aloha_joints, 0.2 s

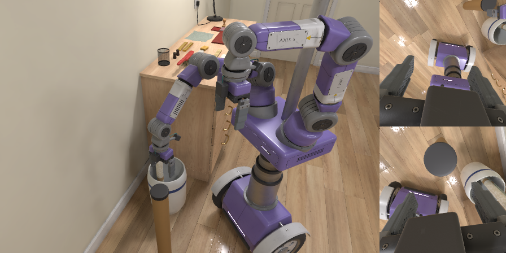R joints -12 67 -10 73 -16 44 -8, 554 -84 764, 0 0 -100, 47 -88 0, 94. L joints -21 13 -7 85 -18 87 17, 420 170 1170, 0 0 -100, 0 -100 0, 94. Torso joints 196. Camera 799 687 1604, -35 -72 -60, -90 43 1
[-0.374, 0.226, -0.114, 1.491, -0.312, 1.522, 0.291, 1.00, -0.205, 1.175, -0.172, 1.282, -0.277, 0.760, -0.147, 1.00, 0.196]

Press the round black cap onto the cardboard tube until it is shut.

done
